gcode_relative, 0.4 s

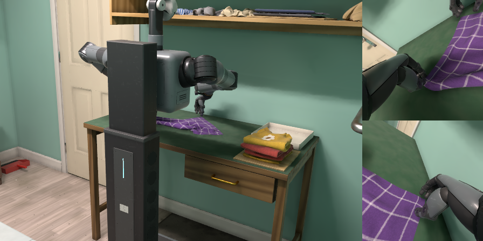R 681 110 42, 0 1 -100, 63 78 1, 38, tips 16 19 123, 26 74 124, 6 74 124, -15 74 121. L 441 291 44, 0 1 -100, -91 -42 -1, 0, tips 16 -48 120, 24 -58 124, 6 -56 124, -13 -52 121. Base. Camera -1215 -900 637, 82 49 -29, 52 -85 3

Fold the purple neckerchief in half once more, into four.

T1 G91 G1 X1.4 Y-0.6 Z-4.0 A0.0 B0.0 C2.0 S38.2
